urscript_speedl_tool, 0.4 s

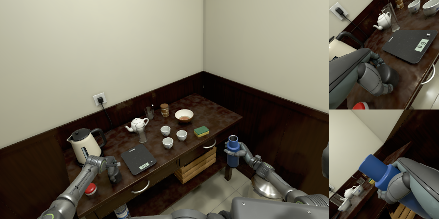R 308 886 857, -93 8 37, 36 -13 92, 31, tips 18 31 146, 25 83 147, 5 77 146, -15 83 145, -33 93 129. L -390 848 686, 0 100 0, 14 0 -99, 65, tips 18 -16 148, 25 -99 149, 5 -99 149, -15 -91 145, -33 -93 130. Camera 904, -6 54 84, 99 11 0

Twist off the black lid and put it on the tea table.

speedl(in_tool([0.000, 0.000, 0.000, 0.00, 0.00, 0.00]), a=5) # right
rq_move(218) # right
set_thumb([0.000, 0.000, 0.000]) # right
set_index([0.000, 0.000, 0.000]) # right
set_middle([0.000, 0.000, 0.000]) # right
set_ring([0.000, 0.000, 0.000]) # right
set_little([0.000, 0.000, 0.000]) # right
speedl(in_tool([0.001, 0.000, 0.009, 0.00, 0.00, 0.00]), a=5) # left
rq_move(142) # left
set_thumb([0.000, 0.000, 0.000]) # left
set_index([0.000, 0.000, 0.000]) # left
set_middle([0.000, 0.000, 0.000]) # left
set_ring([0.000, 0.000, 0.000]) # left
set_little([0.000, 0.000, 0.000]) # left
